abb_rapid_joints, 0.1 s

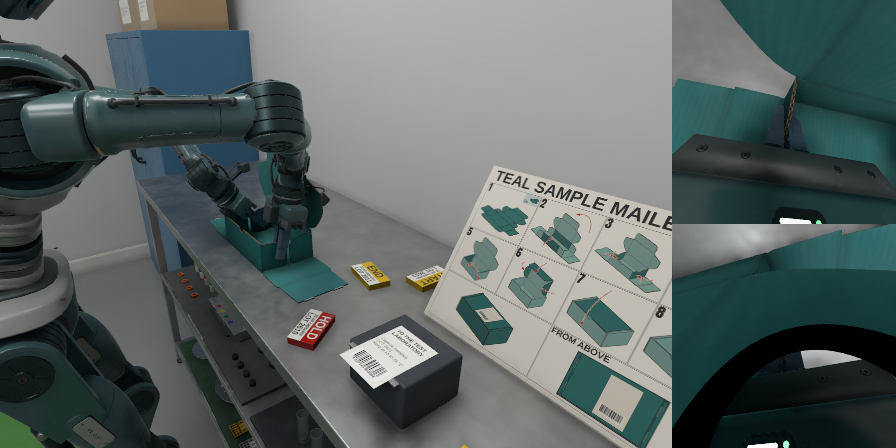R joints 91 22 -118 85 -74 70 -124, 441 -105 38, -22 0 -97, 2 -100 0, 6. L joints 79 30 -116 109 24 -69 106, 493 104 26, 66 1 -75, 2 -100 1, 3. Torso joints 463. Base. Camera 78 -884 474, 51 76 -40, 83 -56 -1
T_ROB_R: MoveAbsJ [91.4,22.4,-118.0,85.1,-73.8,69.5,-124.4], vmax, fine, tool0;
T_ROB_R: g_MoveTo 6.0;
T_ROB_L: MoveAbsJ [79.2,29.9,-116.0,109.2,24.1,-69.3,106.4], vmax, fine, tool0;
T_ROB_L: g_MoveTo 2.9;
Set_torso [463.2];
Set_base [0.0,0.0,0.0];

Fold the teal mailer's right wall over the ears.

T_ROB_R: MoveAbsJ [91.4,22.4,-118.1,85.3,-74.2,69.4,-124.2], vmax, fine, tool0;
T_ROB_R: g_MoveTo 13.6;
T_ROB_L: MoveAbsJ [77.4,29.3,-117.0,108.1,21.0,-68.9,108.1], vmax, fine, tool0;
T_ROB_L: g_MoveTo 4.5;
Set_torso [462.1];
Set_base [-0.1,0.0,0.0];
